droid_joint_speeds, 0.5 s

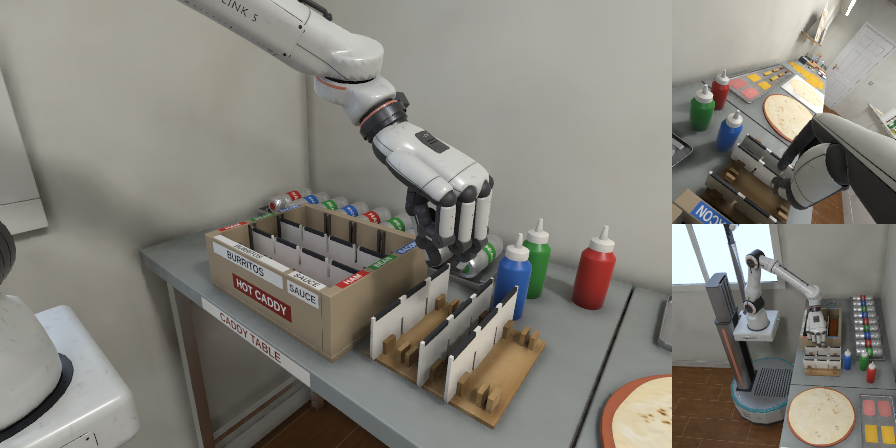R joints 22 9 109 -62 57 76, 552 -319 1024, 6 -4 -100, 10 -99 5, 3, tips 21 49 176, 22 84 178, 8 62 105, -14 57 94, -30 56 85. Torso joints 502. Base. Camera 96 -541 1263, 67 64 -36, 69 -73 -1

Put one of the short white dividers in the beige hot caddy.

[0.04, 0.27, -0.19, -0.10, 0.22, 0.16, 0.98, 0.000, 0.000, 0.000, 0.000, 0.000, 0.000, 0.000, 0.000, 0.000, 0.000, 0.000, 0.000, 0.000, 0.000, 0.000, 0.000, 0.000, 0.000, 0.000]
